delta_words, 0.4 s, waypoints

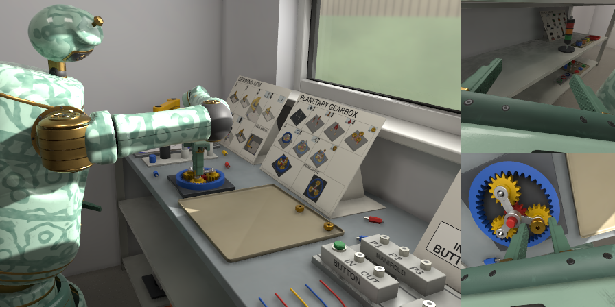R -94 447 1245, 0 100 0, 30 0 -95, 33. L -479 669 1342, 95 7 -32, -32 25 -91, 110. Base. Camera 1276, 0 30 95, 100 -1 0

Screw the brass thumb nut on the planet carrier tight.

R up 1 away 1 ccw 55 L right 0 B500500500
